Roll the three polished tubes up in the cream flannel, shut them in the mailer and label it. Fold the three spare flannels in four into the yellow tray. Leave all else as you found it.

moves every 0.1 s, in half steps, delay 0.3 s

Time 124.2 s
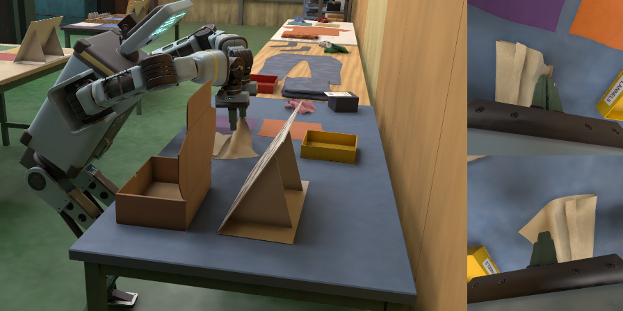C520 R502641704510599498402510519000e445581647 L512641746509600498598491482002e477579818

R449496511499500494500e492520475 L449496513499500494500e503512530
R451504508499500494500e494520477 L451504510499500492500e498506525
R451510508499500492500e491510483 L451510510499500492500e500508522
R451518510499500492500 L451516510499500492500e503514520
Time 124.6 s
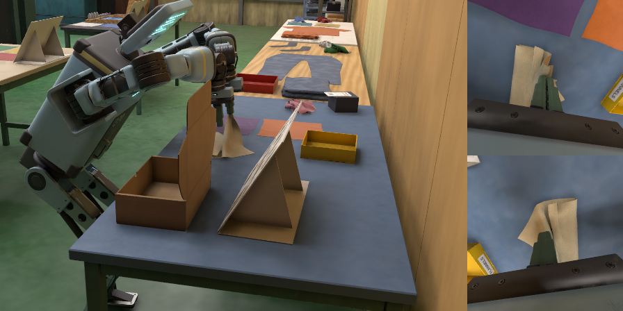C520 R491639706515599497403515519000e442582641 L501639749515599497597485482002e476579825

R453524510499500492500 L455526510499500492500
R459528509499500492500 L459530509499500492500
R463530506499500492500 L463530508499500492500
R466530506499500494500 L467528508499500492500
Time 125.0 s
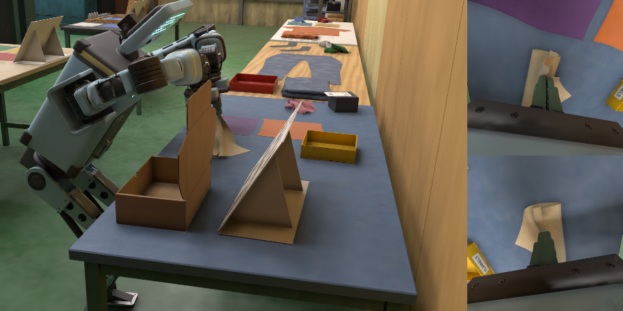C520 R480642708522598496404522518000e440583638 L490643751522597496596478482002e477581829

R470530505499500494500 L470530505499500494500
R472530505497498494500 L474532504499500496500
R475532506499498496500 L477532506499500496500
R479534506499500496500e507502507 L477534506499500494500
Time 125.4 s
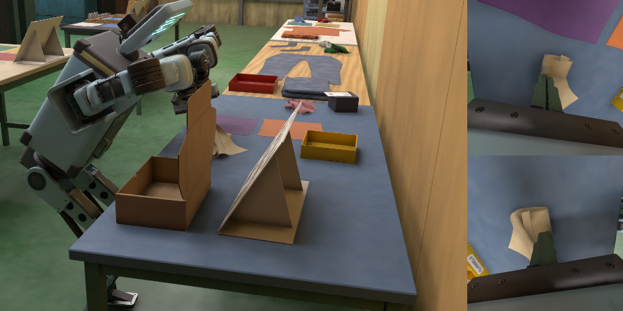C520 R472649709527596495406528518000e440584637 L482650752527596495594472482002e477582830

R480536503499500494500 L480536503499500494500
R484536503499500494500 L484538503499500494500e506506487
R488536502499500496500 L489536504
R492524501 L494522501500500498500
